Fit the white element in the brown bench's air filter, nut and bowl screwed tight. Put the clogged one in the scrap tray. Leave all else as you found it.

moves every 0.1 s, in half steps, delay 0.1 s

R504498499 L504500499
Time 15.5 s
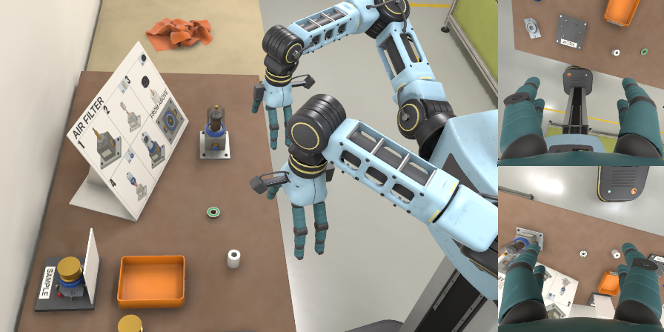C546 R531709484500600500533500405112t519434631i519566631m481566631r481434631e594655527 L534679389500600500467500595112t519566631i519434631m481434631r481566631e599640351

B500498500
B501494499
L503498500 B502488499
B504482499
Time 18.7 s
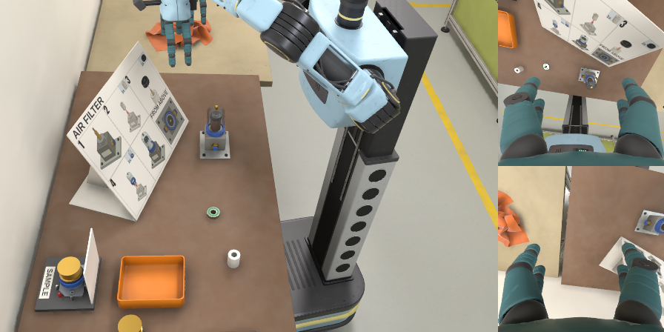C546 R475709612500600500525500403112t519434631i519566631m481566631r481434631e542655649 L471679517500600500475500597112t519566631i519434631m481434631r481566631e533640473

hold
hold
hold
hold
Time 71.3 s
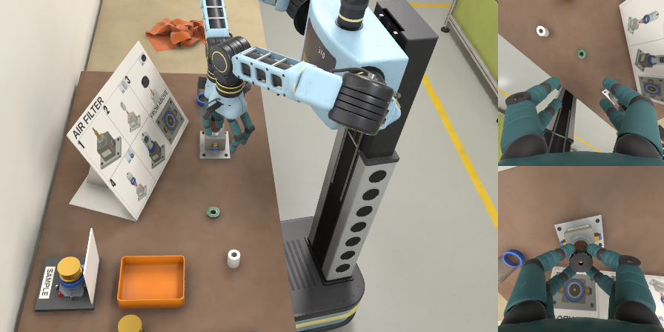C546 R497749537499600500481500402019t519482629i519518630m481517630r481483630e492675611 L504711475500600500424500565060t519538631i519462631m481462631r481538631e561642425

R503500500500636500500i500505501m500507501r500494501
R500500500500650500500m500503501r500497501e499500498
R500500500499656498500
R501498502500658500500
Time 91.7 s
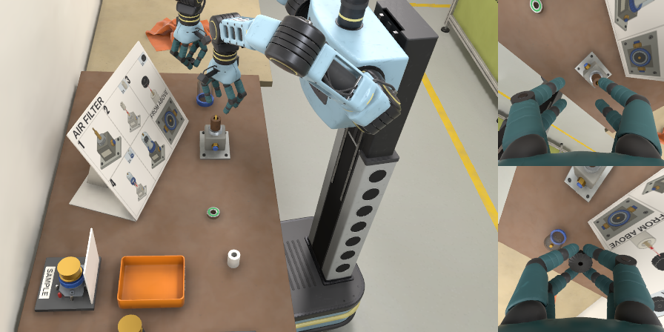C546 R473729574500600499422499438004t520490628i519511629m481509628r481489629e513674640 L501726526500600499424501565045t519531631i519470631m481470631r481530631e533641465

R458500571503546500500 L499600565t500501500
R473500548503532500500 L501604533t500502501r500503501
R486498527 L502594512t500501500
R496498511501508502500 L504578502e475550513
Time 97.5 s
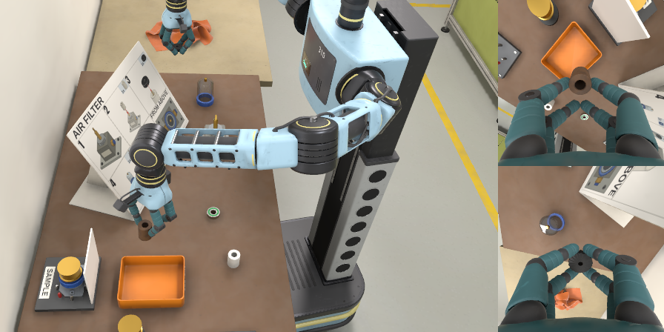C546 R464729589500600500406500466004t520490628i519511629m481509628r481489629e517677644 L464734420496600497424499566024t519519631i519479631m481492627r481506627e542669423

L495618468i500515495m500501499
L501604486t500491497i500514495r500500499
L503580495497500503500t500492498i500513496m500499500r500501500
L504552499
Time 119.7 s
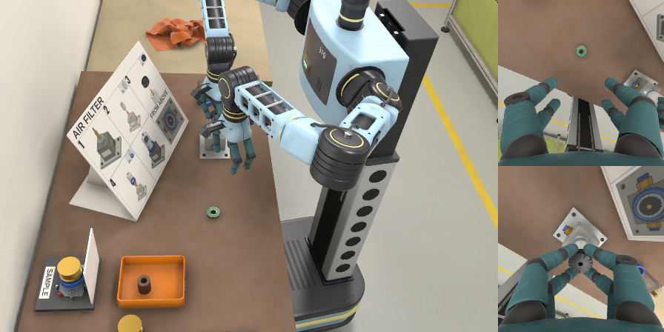C546 R497749537500600500447500585006t519489629i519511629m481510629r481489629e492676611 L508729475500600500450500586065t519541631i519460631m481460631r481540631e555666415

R503504500500662500500e498500501
R503504500500662500500
R503504500500662500500t499506497i500487494m500488495r500513494
R503504500500662500500
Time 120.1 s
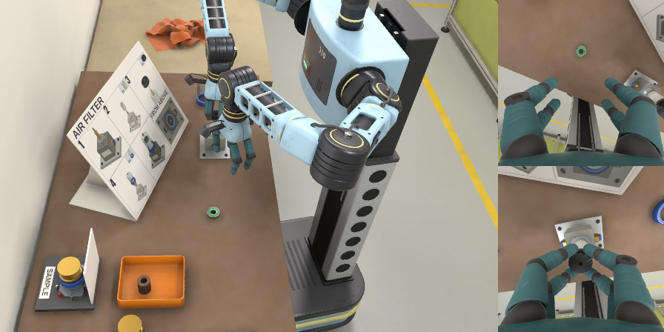C546 R497749537500600500532500595006t519489629i519511629m481510628r481489629e492676611 L508729475500600500450500586065t519541631i519460631m481460631r481540631e555666415

R503502500500662500500e499500498
R502502499500662500500t499508497i500485493m500486493r500515493
R502504499500662500500t499510496i500483492m500484492r500517492
R502504499500662500500i500482491m500483492r500518491e499498498
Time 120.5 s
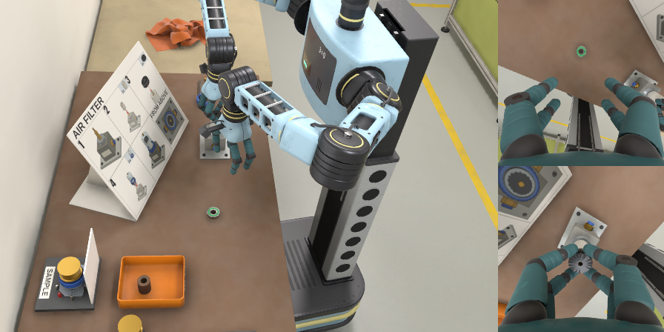C546 R497749537500600500593500536006t519489628i519511629m481510628r481489629e492676611 L508729475500600500450500586065t519541631i519460631m481460631r481540631e555666415

R502502499500662500500t499511496i500481491m500482492r500519491
R500502500500662500500i500482491m500483492
R500502500500662500500
R501504502500654500500t500507497i500487494m500488494r500513494
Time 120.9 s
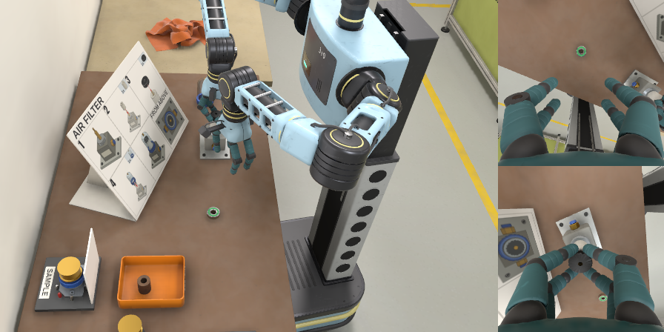C546 R497749536500600500587500450005t519489629i519510629m481510629r481489629e492676610 L508729475500600500450500586065t519541631i519460631m481460631r481540631e555666415

R501504502500614500500t500502499i500496498m500496498r500505498
Rt500499500i500501500m500501500r500499500
Rt499497500i500503500m500503500r500497500
R503504500500508500500t499499500i500500499m500501500r500500499
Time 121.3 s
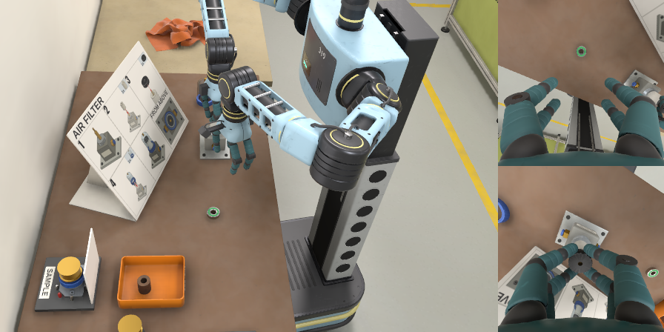C546 R497749536500600500545501411008t520488629i519512629m481511629r481487629e492677610 L508729475500600500450500586065t519541631i519460631m481460631r481540631e555666415

R503502500500500500500t500498500i500502500m500502500r500498500
R501502502500496500500t500493501i500507501m500507501r500493501
R501502502500494500500t499489502i500511502m500512502r500489502
R501502502500486500500t499488502i500513502m500514502r500487502e500496503
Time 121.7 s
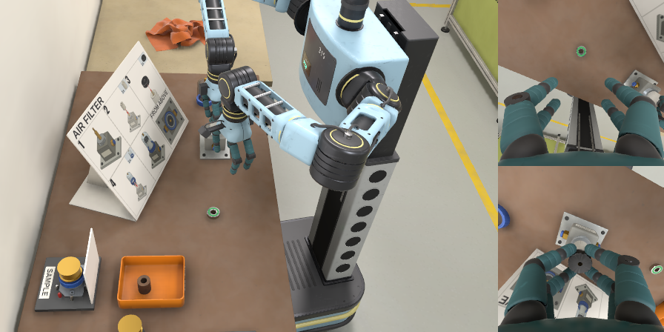C546 R497749536500600501544501410016t520483629i519515629m481515629r481484629e492677610 L508729475500600500450500586065t519541631i519460631m481460631r481540631e555666415

R501500502500446500500i500511502
R503498500500402500500i500506501m500505501r500495501
R503498500500366500500e500496503
R503498500500350500500
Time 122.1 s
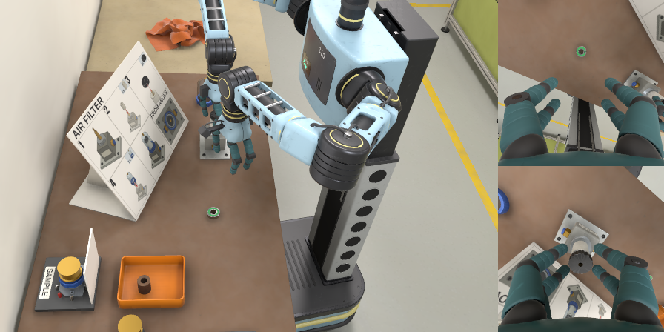C546 R497750536500600500571500429037t519474631i519527631m481526631r481474631e492676610 L508729475500600500450500586065t519541631i519460631m481460631r481540631e555666415

R501498502500344500500
R501498502500342500500
R501498502500340500500e500496500
R501498502500340500500
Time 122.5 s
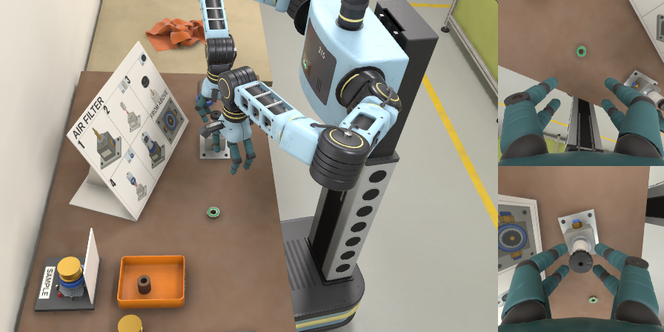C546 R497749536500600500600500507037t519473631i519527631m481526631r481473631e492676611 L508729475500600500450500586065t519541631i519460631m481460631r481540631e555666415

R503498500500340500500
R503498500500340500500
R503498500500340500500e500498500
R501498502500342500500
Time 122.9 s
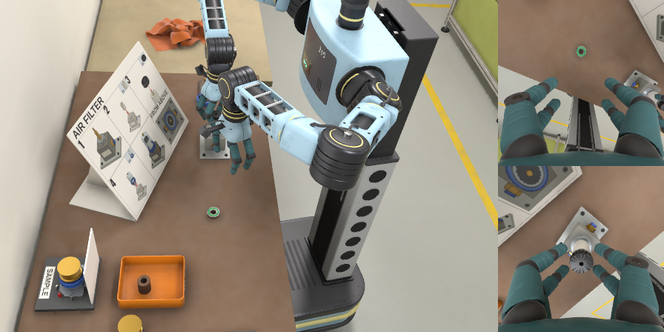C546 R497749536500600500558500582037t519473631i519527631m481526631r481473631e492676610 L508729475500600500450500586065t519541631i519460631m481460631r481540631e555666415

R501498502500342500500
R501498502500342500500e500496500
R501498502500340500500
R501498502500340500500
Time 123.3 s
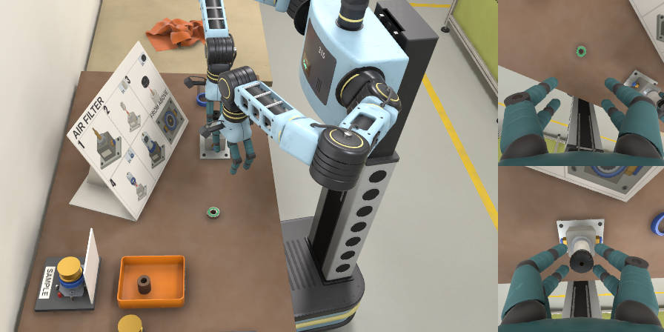C546 R497749536500600500485500599037t519473631i519527631m481526631r481473631e492676610 L508729475500600500450500586065t519541631i519460631m481460631r481540631e555666415

R501498502500340500500
R501498502500340500500e500500500
R501498502500340500500
R501498502500340500500i500499500m500498500r500502500
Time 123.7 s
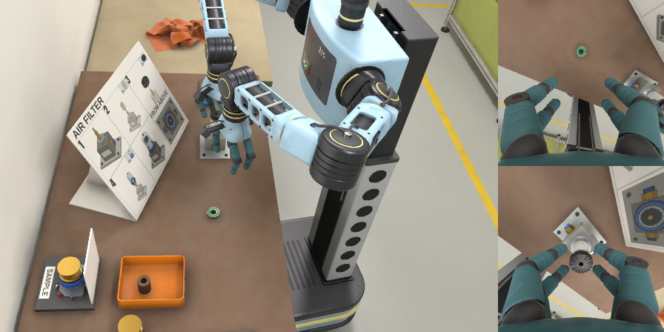C546 R497749537500600501409500542037t519473631i519527631m481526631r481473631e492676610 L508729475500600500450500586065t519541631i519460631m481460631r481540631e555666415

R503498500500342500500t500501500m500499500r500501500e500498500
R503500500500342500500t500503500i500496500m500497500r500503500
R503500500500342500500t500506499i500491498m500491498r500510498
R501500502500340500500t500504500i500496500m500496500r500505500
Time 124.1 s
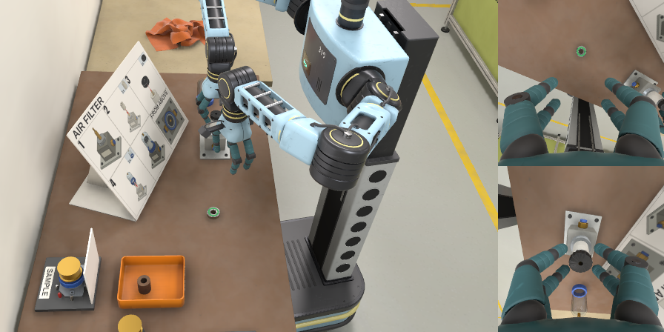C546 R497749537499600500410500457034t519475631i519525631m481524631r481475631e492676611 L508729475500600500450500586065t519541631i519460631m481460631r481540631e555666415

R501498502500340500500i500496499m500496499r500505499e501496502
R501498502500348500500t500510497i500485495m500485495r500515495
R503498500500390500500t500503499i500495499m500495499r500505499
R503500500502436499500t500509497i500486496m500486495r500514495
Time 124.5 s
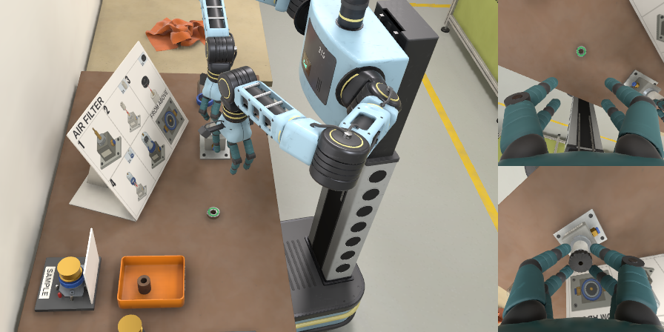C546 R497749537500600500473499404016t519483629i519515629m481514629r481485629e492675611 L508729475500600500450500586065t519541631i519460631m481460631r481540631e555666415

Rt500496502i500507503m500508503r500493502
Ri500508503m500510503r500491502
Rt500494503i500510504m500512504r500490503
Rt500497501i500505501m500506501r500494501
